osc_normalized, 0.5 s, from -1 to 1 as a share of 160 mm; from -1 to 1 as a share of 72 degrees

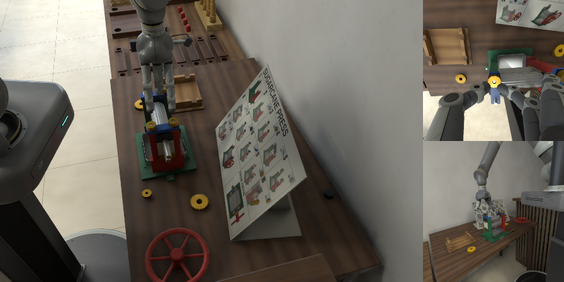R 308 378 213, -2 -1 -100, 23 -97 0, 12, tips 0 -18 174, 30 107 171, 0 17 175, -30 95 176. Base. Camera 532 -428 845, -6 68 -73, 100 9 0

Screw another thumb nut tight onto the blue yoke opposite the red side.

[0.004, -0.002, -0.004, -0.005, -0.001, -0.768, 1.00, 0.000, -0.013, 0.008, 0.000, 0.000, 0.000, 0.000, 0.008, 0.008, 0.000, 0.000, 0.000, 0.000, 0.000, 0.000]
